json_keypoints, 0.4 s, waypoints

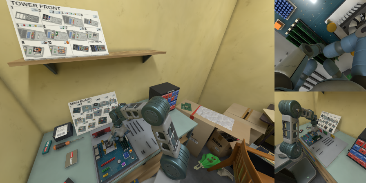R 463 13 77, 0 0 -100, 100 1 0, 1, tips 0 1 157, 20 0 124, 0 21 124, -21 0 125. Base. Camera 18 118 736, 76 -44 -48, -50 -87 0
{"arm": {"points": [462.3, 12.6, 196.7, 452.4, 12.7, 76.7, 473.1, 12.9, 76.7], "thumb": [0.0, 1.0, 157.5], "index": [20.5, 0.0, 124.4], "middle": [0.0, 20.7, 124.2], "ring": [-21.0, 0.0, 124.6]}, "base": [0.0, 0.0, 0.000]}

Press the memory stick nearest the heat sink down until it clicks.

{"arm": {"points": [464.6, 0.3, 208.5, 449.1, 0.9, 88.6, 480.0, 1.2, 88.5], "thumb": [0.0, -7.4, 161.3], "index": [20.6, 0.0, 124.4], "middle": [0.0, 20.8, 123.9], "ring": [-21.1, 0.0, 124.5]}, "base": [-0.1, 0.0, -0.001]}
